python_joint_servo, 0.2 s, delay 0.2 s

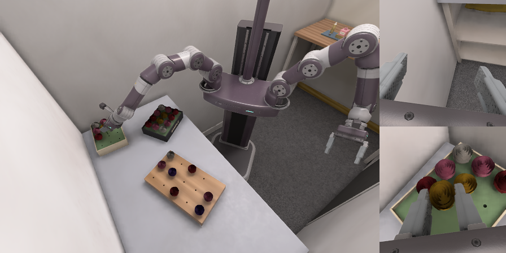R joints 34 45 27 59 -76 33 -74, 516 -632 127, 17 -75 -65, -98 -22 0, 34. L joints 77 30 -4 130 77 50 3, 304 483 176, 75 -8 -66, -40 -85 -35, 94. Torso joints 671. Base. Camera 929 93 904, -57 -29 -77, -39 92 -5
right.servo_j([0.585, 0.788, 0.465, 1.030, -1.333, 0.576, -1.298])
right.gripper.move(0.034)
left.servo_j([1.335, 0.531, -0.066, 2.272, 1.351, 0.876, 0.049])
left.gripper.move(0.094)
torso.move(0.671)
base.move(0.000, 0.000, 0.000)

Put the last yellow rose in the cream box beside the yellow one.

right.servo_j([0.587, 0.802, 0.474, 1.017, -1.349, 0.569, -1.277])
right.gripper.move(0.032)
left.servo_j([1.335, 0.530, -0.066, 2.272, 1.352, 0.876, 0.048])
